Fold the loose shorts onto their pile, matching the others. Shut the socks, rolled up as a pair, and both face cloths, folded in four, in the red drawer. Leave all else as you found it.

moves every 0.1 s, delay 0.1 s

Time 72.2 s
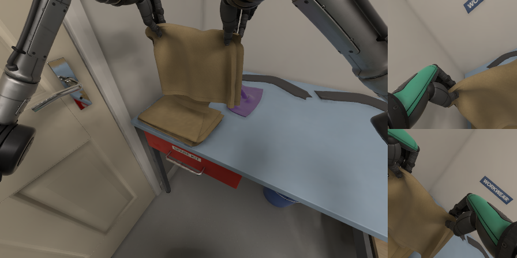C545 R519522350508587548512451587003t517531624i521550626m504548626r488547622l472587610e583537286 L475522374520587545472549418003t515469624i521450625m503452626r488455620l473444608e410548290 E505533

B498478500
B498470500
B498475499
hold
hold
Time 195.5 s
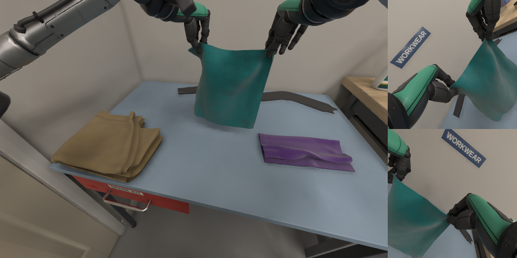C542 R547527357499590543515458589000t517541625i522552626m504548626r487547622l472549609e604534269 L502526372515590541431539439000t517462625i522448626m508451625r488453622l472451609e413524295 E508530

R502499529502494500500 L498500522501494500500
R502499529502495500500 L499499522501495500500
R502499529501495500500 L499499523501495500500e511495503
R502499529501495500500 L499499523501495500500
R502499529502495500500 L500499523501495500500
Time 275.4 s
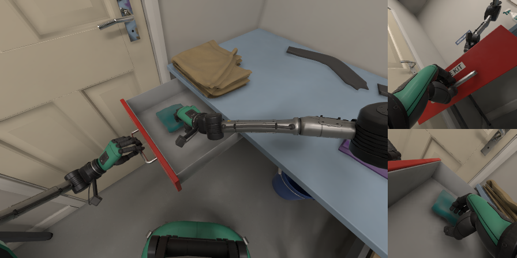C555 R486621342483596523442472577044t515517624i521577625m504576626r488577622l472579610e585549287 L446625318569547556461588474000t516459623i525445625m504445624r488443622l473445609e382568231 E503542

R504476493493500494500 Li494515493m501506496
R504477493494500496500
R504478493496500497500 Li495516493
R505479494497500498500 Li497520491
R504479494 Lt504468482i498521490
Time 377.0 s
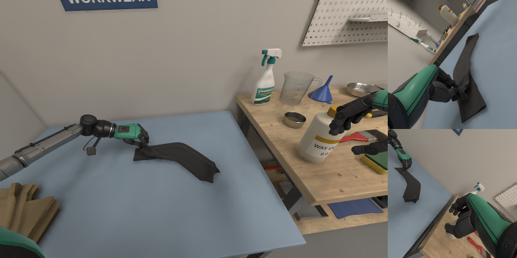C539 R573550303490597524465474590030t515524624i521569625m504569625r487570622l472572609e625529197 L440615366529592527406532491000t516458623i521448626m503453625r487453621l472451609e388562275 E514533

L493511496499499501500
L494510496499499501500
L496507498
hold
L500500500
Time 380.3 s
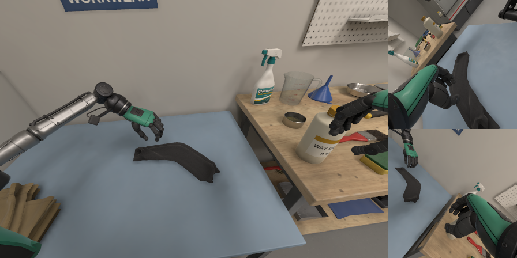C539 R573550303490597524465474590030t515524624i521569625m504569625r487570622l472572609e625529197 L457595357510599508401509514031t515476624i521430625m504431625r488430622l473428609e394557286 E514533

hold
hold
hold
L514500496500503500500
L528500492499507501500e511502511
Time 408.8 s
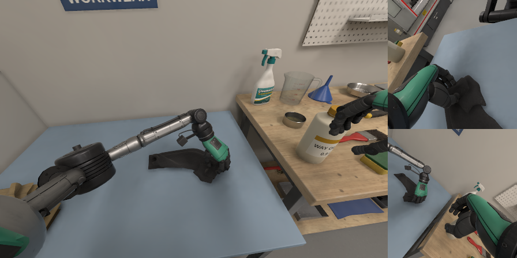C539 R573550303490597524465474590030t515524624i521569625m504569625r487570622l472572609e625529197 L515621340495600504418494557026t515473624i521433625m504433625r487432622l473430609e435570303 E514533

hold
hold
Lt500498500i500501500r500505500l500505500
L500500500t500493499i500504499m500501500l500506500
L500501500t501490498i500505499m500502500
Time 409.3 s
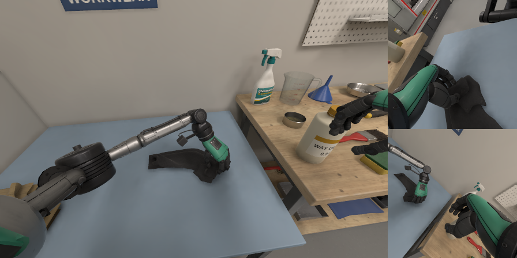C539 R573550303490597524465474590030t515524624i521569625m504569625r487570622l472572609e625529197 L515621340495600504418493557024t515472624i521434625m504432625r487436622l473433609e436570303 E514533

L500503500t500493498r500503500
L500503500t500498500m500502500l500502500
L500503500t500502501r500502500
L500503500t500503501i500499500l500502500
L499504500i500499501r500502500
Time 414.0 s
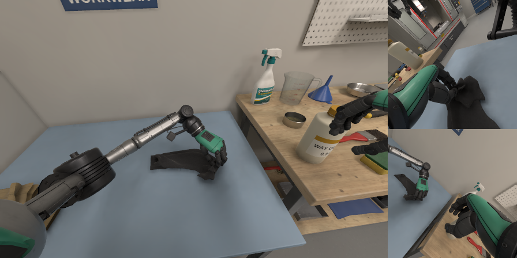C539 R573550303490597524465474590030t515524624i521569625m504569625r487570622l472572609e625529197 L516615340520597485421525556002t515458622i520442625m503442624r487447622l472445609e435573301 E514533

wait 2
L505500494
L511500488
L513500485
L512499487
L510498489
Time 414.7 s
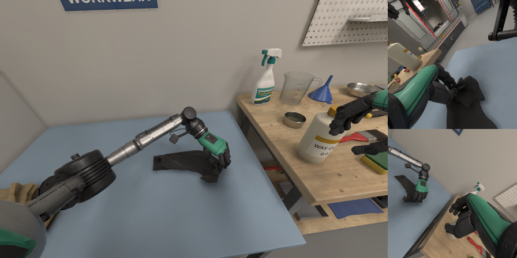C539 R573550303490597524465474590030t515524624i521569625m504569625r487570622l472572609e625529197 L520615335519597486421524556002t515458622i520442625m503442624r487447622l472445609e435574300 E514533

L508499491
L506499494
L504499496500500499500
L502496499498500496500
L499494501496500493500
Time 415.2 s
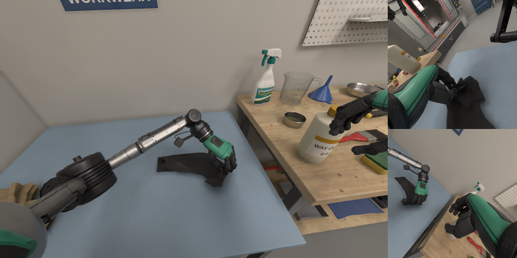C539 R573550303490597524465474590030t515524624i521569625m504569625r487570622l472572609e625529197 L523615332520597485421525556002t515458622i520442625m503442624r487447622l472445609e435576300 E514533

L498490502494500491500
L497489503493500491500
L497489504493500490500
L496491505493500490500
L495494505493499490500l500501500
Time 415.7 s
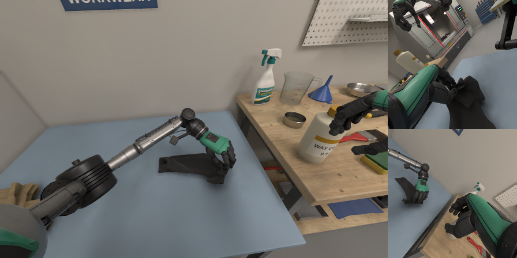C539 R573550303490597524465474590030t515524624i521569625m504569625r487570622l472572609e625529197 L523610333535590476426543552002t515458622i520442625m503442625r487447622l472445609e435577298 E514533

L494497506493499491500e501501499
L492500508493499491500
L491500509493499490500m501505498
L490501509494499491500
L490502508495499492500
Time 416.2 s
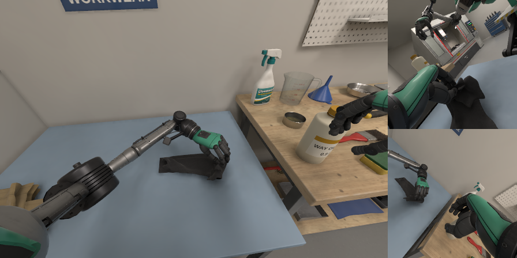C539 R573550303490597524465474590030t515524624i521569625m504569625r487570622l472572609e625529197 L520608336550580466434561545001t515458622i520442625m504442625r487447622l472446609e437579298 E514533

L491504508495500493500i500511496
L492506507496500494500
L492508507497499496500
L492510507497499496500
L493511506497499496500
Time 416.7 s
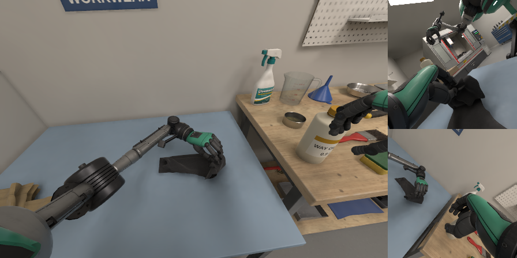C539 R573550303490597524465474590030t515524624i521569625m504569625r487570622l472572609e625529197 L515611340559571462440570539001t516458622i521442625m504442625r487447622l472446609e441578298 E514533

L493511505498499497500
L494511505499499498500
L494511504499499499500
L495511503
L496511503
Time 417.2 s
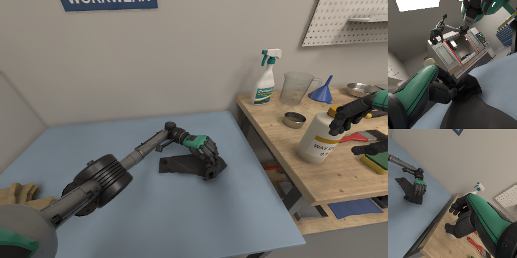C539 R573550303490597524465474590030t515524624i521569625m504569625r487570622l472572609e625529197 L512616342563567460443574536001t516458622i521442625m504442625r487447622l472446609e446577300 E514533

L497507502500500500500
hold
hold
hold
hold
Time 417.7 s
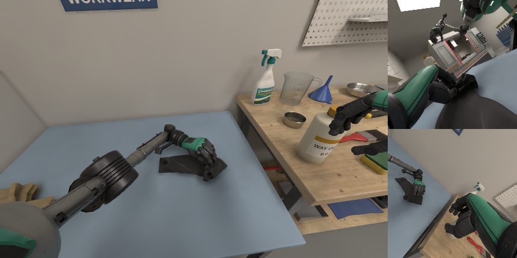C539 R573550303490597524465474590030t515524624i521569625m504569625r487570622l472572609e625529197 L511619343563567460443574536001t516458622i521442625m504442625r487447622l472446609e448575301 E514533

L500500500
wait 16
Lt501493497i500507497m500503498r500498500l500497500
Lt500504501i500499499m500497500r500491500l500492500
Lt500513502i500493500m500493500r500489500l500488500
Lt499515502i500491500m500492500r500489500
Lt499513502i500492501m500494501l500493500
Lt500506501i500497501
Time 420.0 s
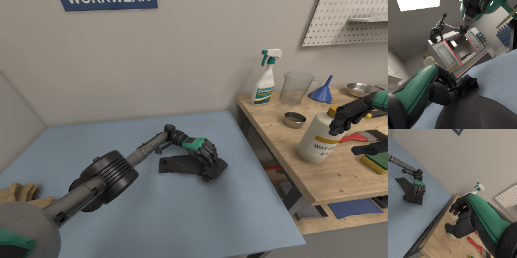C539 R573550303490597524465474590030t515524624i521569625m504569625r487570622l472572609e625529197 L511619343563567460443574536020t515470624i521435625m504435625r487435622l473434609e448575301 E514533

Lt500501500l500498500
Li500501500m500501500
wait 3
L495498503502498502500t500504500i500496500m500496500r500496500l500496500
L490496506504497506500t500510500i500490500m500490500r500490500l500490500
L487493507506497511500t500515500i500485500m500485500r500485500l500487500
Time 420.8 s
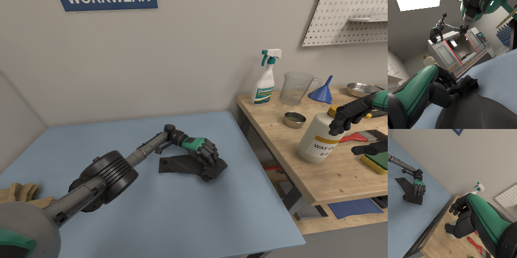C539 R573550303490597524465474590030t515524624i521569625m504569625r487570622l472572609e625529197 L510619344562569463441572536028t515474624i521432626m504432625r487432622l473429609e444577300 E514533

L489490506508498514500
L494488503509499515500l500494500
L498486501510499516500l500497500e474492501
L502485498510499516500l500498500
L503485497510499516500
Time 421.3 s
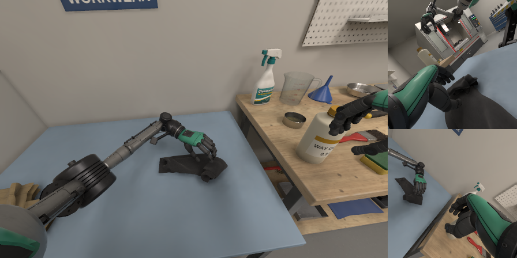C539 R573550303490597524465474590030t515524624i521569625m504569625r487570622l472572609e625529197 L506614346543587475425549543055t515488624i521419626m504418626r487418622l473416609e431575299 E514533

L505487497509499516500
L506487497509499516500
L506489496509499516500
L507491496510499516500
L508493495510499516500
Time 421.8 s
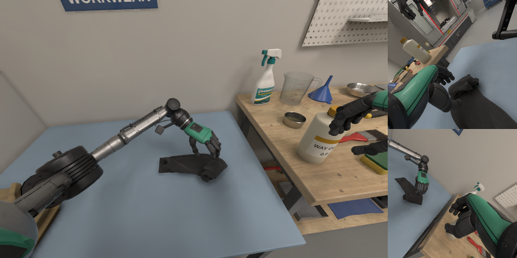C539 R573550303490597524465474590030t515524624i521569625m504569625r487570622l472572609e625529197 L508608345517598491414519547055t515488624i521419625m504418626r487418622l473416609e427569302 E514533

L509493494509499516500
L511493493509499517500
L512494493509500517500e513485510
L514496491509500517500e516485510
L513498492509500515500
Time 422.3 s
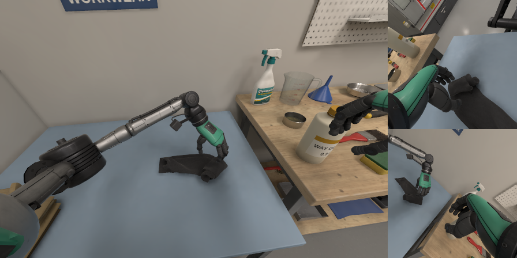C539 R573550303490597524465474590030t515524624i521569625m504569625r487570622l472572609e625529197 L512605343488599507413486547055t515488624i521419625m504418626r487418622l473416609e433562306 E514533

L509498494506500510500
L503499498
hold
hold
hold
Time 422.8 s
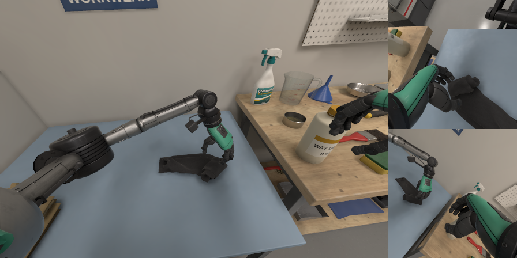C539 R573550303490597524465474590030t515524624i521569625m504569625r487570622l472572609e625529197 L514605341476596513415473545055t515488624i521419625m504418626r487418622l473416609e436561307 E514533

L505505497499503498500t500497500i500503500m500503500r500503500l500503500
L509510495498506497500t500491500i500508500m500509500r500509500l500508500
L510514494497508496500t500495500i500505500m500506500r500506500l500506500
L508514495497509495500t500493500m500501500r500505499l500505500
L505515497497509495500t500499500i500502500m500502500r500503499
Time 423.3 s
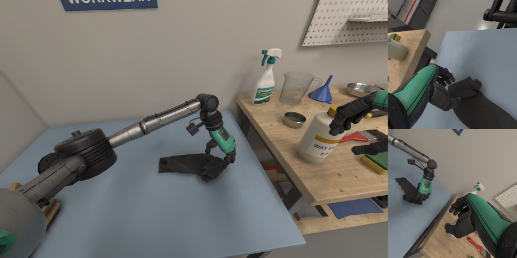C539 R573550303490597524465474590030t515524624i521569625m504569625r487570622l472572609e625529197 L517609340481597512418478553043t515482624i521424626m504425626r487425622l473422609e438563307 E514533

L503515498497508496500t500497500i500505500m500506500r500505500l500505500
L502515499497505496500t500497500m500506500
L500516500497502496500t500496500i500505500m500504500l500504500
L498517501497500496500t500499500i500502500
L497516502497500496500t501491499i500506499m500503499r500506500l500506500
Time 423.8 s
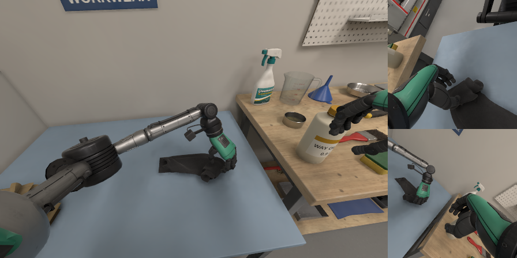C539 R573550303490597524465474590030t515524624i521569625m504569625r487570622l472572609e625529197 L519617339489599508422486561033t515478624i521430626m504430626r487430622l473428609e440567305 E514533

L498510501t500499500i500501500m500501500r500500499l499500500
Lt500496499i500503499m500502499r500504500l500504500
L500500500t499502500i500498500m500499500r500497500l500497500
hold
Lt500503501
Lt500502501
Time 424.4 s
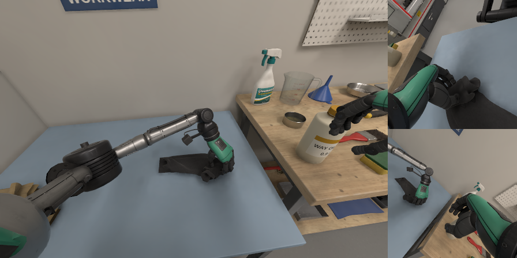C539 R573550303490597524465474590030t515524624i521569625m504569625r487570622l472572609e625529197 L518621339492599506422490562031t515476624i521431625m504431625r487430622l473428609e440569304 E514533

hold
hold
L499499500
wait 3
L500501500t500499499
L500502500
L500503499t500499500
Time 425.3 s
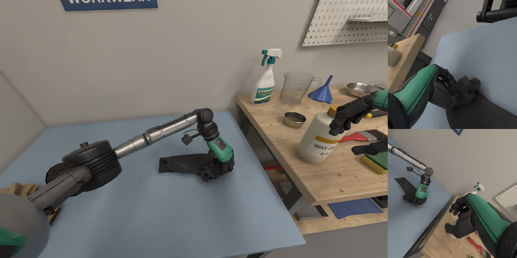C539 R573550303490597524465474590030t515524624i521569625m504569625r487570622l472572609e625529197 L518621339492599506422490561030t515476624i521431625m504431625r487430622l473428609e439569304 E514533

L500503500
L500503500
L499503500
L499503500
L499503500
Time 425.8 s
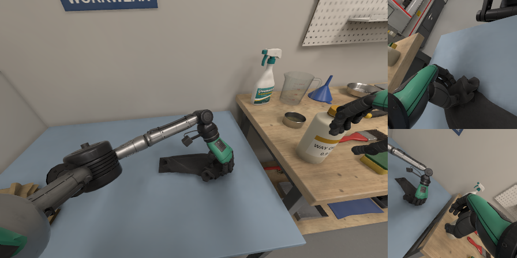C539 R573550303490597524465474590030t515524624i521569625m504569625r487570622l472572609e625529197 L518622339492599506422490562029t515475624i521431625m504431625r487430622l473428609e440569304 E514533

Lt500501500
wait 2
Lt500495500i500504500m500504500r500506500l500505500
L500502500
Lm500505500l500505500
L500503500t500495500i500504500m500505500r500506500l500505500
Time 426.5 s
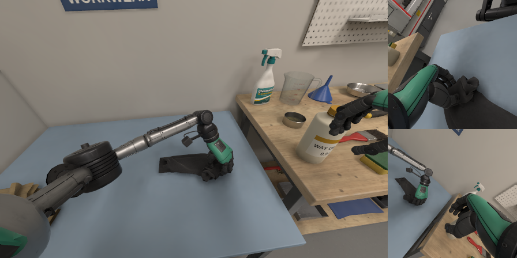C539 R573550303490597524465474590030t515524624i521569625m504569625r487570622l472572609e625529197 L518623339492599507422490561024t515473625i521434625m504434625r487435622l473432609e440569304 E514533

Lt500495500i500504500r500506500l500505500
Lt500494500i500504500m500505500r500506500l500505500
Lt500499499i500504500m500505500r500506500l500505500
Li500504500m500505500r500506500l500505500
Lt500500499i500504500m500505500r500506500l500505500
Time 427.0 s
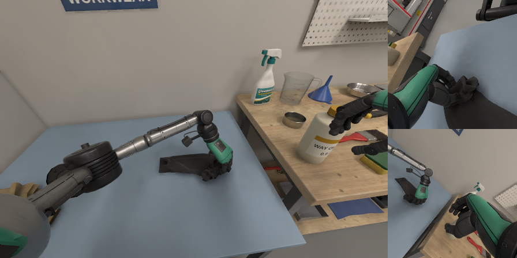C539 R573550303490596524465474590030t515524624i521569625m504569625r487570622l472572609e625529197 L518623340492599507422489561017t515472625i521439625m504441625r487443622l473440609e440569304 E514533

Li500505500m500505500r500506499l500505500
Li500505500m500505500r500507499l500505500
Li500505500m500505500l500505500
Li500505500m500506500l500505500
Li500506500m500506500l500505500
